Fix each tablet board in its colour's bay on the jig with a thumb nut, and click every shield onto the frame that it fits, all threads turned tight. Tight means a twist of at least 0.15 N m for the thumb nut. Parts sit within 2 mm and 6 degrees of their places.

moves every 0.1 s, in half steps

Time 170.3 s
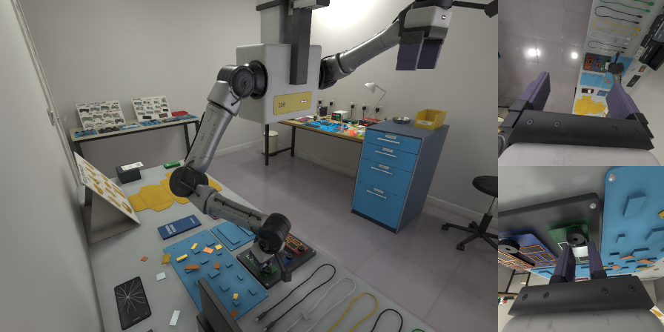C524 R510652400481594527421501438023e451592430 L598506400500600500420500440094e637473470

R497514500500500500500
R499510501500500500510
R501506501500500500506
hold
hold
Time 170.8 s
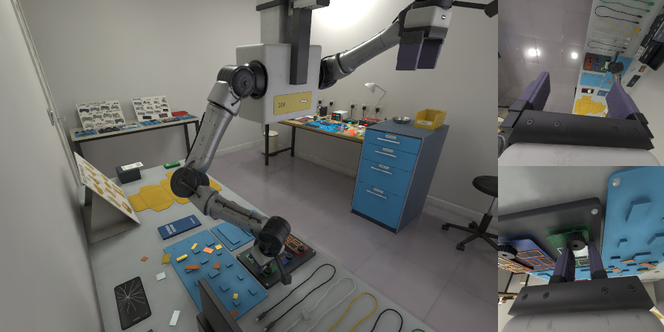C524 R510654400481594527422502438029e451592431 L597506400500600500420500440094e637473470

hold
hold
hold
hold
R500492500
R500486500500500500477
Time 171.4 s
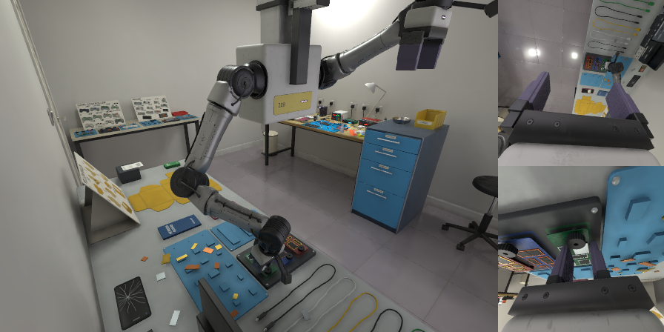C524 R510653400481594527422502438029e451592430 L597506400500600500420500440094e637473470

R499488499
hold
hold
hold
hold
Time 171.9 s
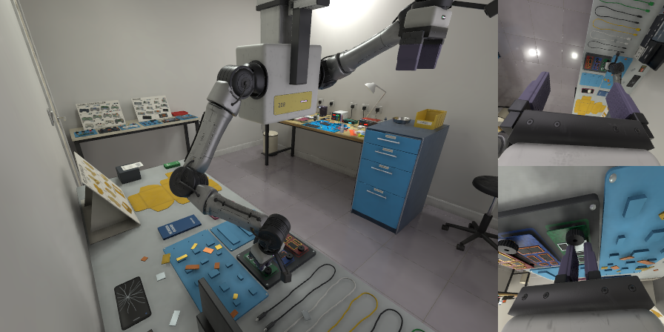C524 R510652400481594527422502438009e451592430 L597506400500600500420500440094e637473470

hold
hold
R500500500499500499500
R500502500490500493500
R500504500480500485500
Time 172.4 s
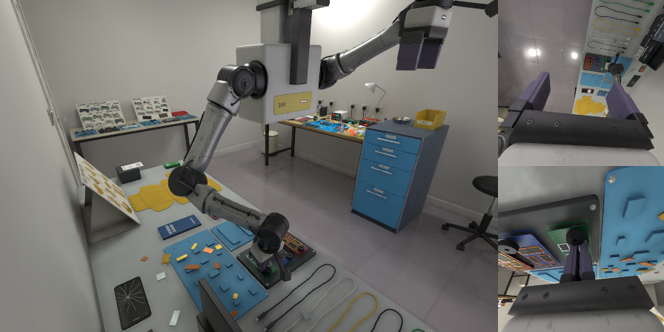C524 R510653400484596522422501438003e449591431 L597506400500600500420500440094e637473470

R499506501474502481500
R499506501471502481500
R499506501474500481500
R500504500479500484500
R500506500489500491500
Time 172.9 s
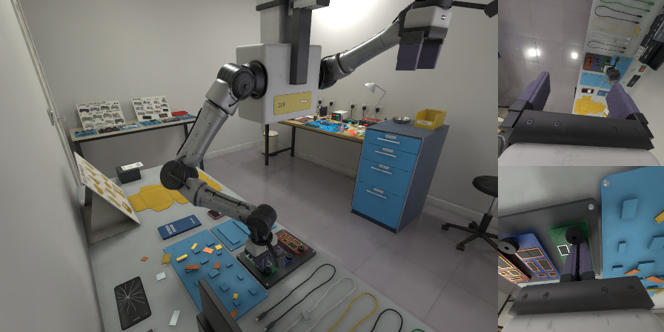C524 R509654401499600501421500439003e441589438 L597506400500600500420500440094e637473470

R500508500494500497500
R501510499
R501510501
R501510501
R500512503
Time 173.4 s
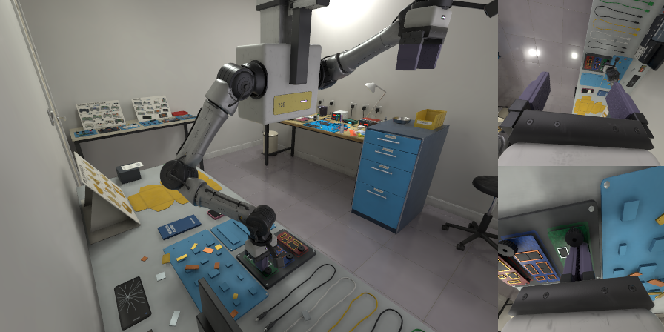C524 R509655400500600499421500438003e440589439 L597506400500600500420500440094e637473470

hold
hold
hold
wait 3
R499488501501506501500
R494468497501516501518
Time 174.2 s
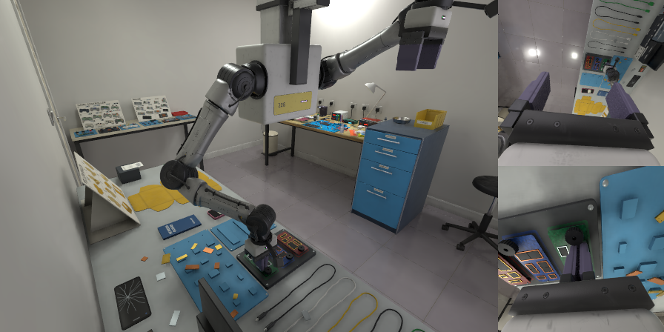C524 R509653401500600500419500441003e440589440 L598506400500600500420500440094e637473470

R476458475500534500500
R454464450500552500500
R438480432500564500500
R431494428500568500500
R435506432500564500500
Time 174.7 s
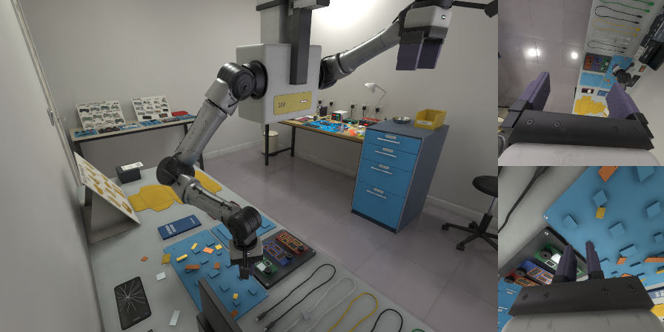C524 R496648386500600500401500487020e437587441 L597506400500600500420500440094e637473470

R445514442500558500500
R467524463497542500500
R486532486499526501500
R499524499500512500500
hold
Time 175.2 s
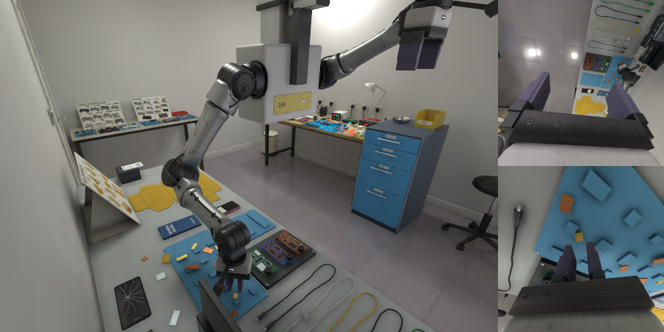C524 R490653380500600500401500515020e440590442 L598506400500600500420500440094e637473470

hold
hold
hold
hold
hold
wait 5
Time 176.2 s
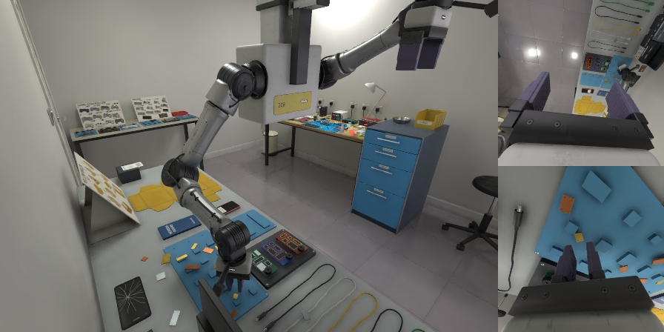C524 R490653380500600500401500515020e440590443 L597506400500600500420500440094e637473470

R500518500
R500536500499500501500
R501538501
R501526501
R499514499
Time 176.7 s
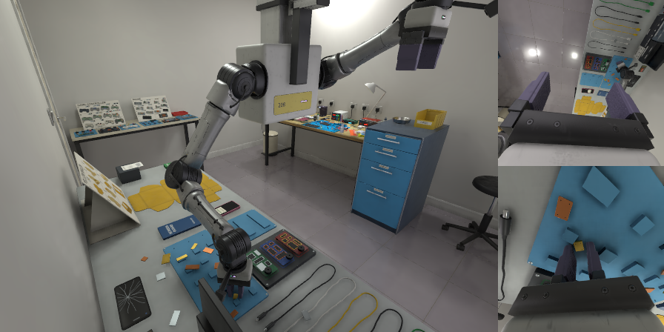C524 R490660380500600500401500515020e442592443 L597506400500600500420500440094e637473470

hold
hold
R500504500500500500486
hold
hold
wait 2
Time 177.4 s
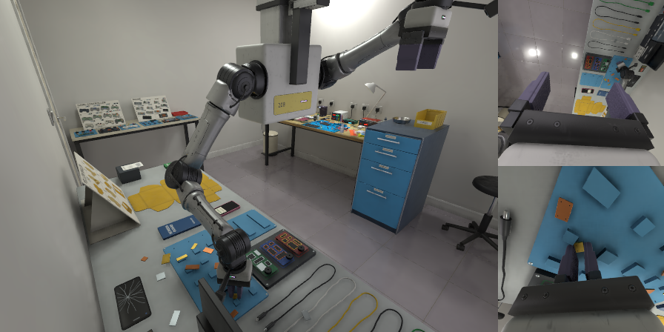C524 R490660379500600500401500515013e442592443 L597506400500600500420500440094e637473470

R500504500
hold
hold
hold
R499480501499494501500
R501456504499486501500
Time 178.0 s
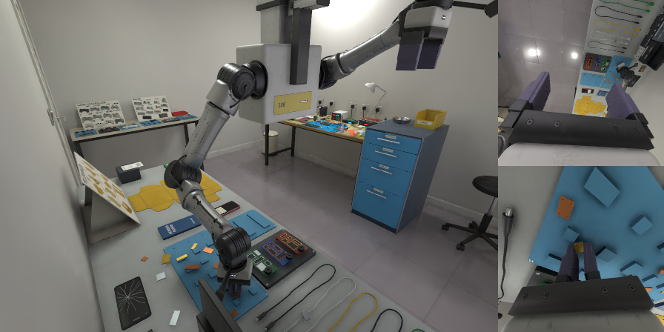C524 R490657380500600499401500512012e442591443 L598506400500600500420500440094e637473470

R512438513500468500500
R526440530503452500500
R542462546503438500500
R548486556503432500500
R553498560500430500500
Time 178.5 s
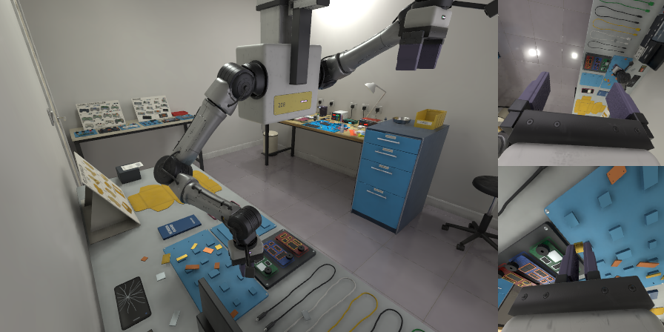C524 R499647390499600500407499463012e435586439 L597506400500600500420500440094e637473470

R553500560500430500500
R554500562501430499500
R554500559501428499500
R553500560501428499500
R553500560500430500500
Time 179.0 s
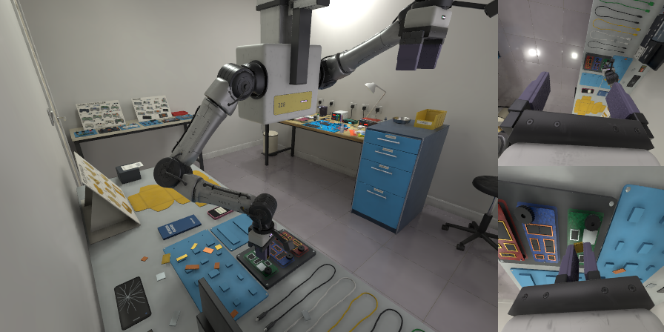C524 R513647406500600500448500414012e437585435 L597506400500600500420500440094e637473470

R554500562500430500500
R554500562501430499500
R553500560503430500500
R553500560501430501500
R554500559500430500500
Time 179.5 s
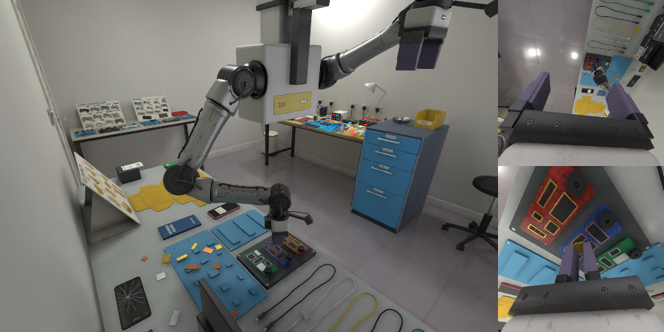C524 R527647422499600500510500401012e445588430 L597506400500600500420500440094e637473470

R553502558501430499500
R546508553501434499500
R537514545500442500500
R524524527500456500500
R510532510500472500500
